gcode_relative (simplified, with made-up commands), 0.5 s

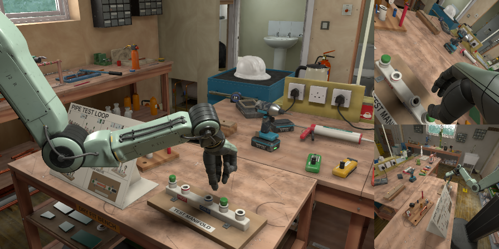R 396 -454 991, -6 -7 -100, 99 -10 -5, 29, tips 20 34 148, 31 82 149, 8 82 149, -13 49 79. Base. Camera -436 -675 1516, 87 33 -37, 35 -94 -2

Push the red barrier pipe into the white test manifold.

G91 G1 X84.6 Y79.9 Z26.1 A0.9 B-0.8 C-0.5 S35.5
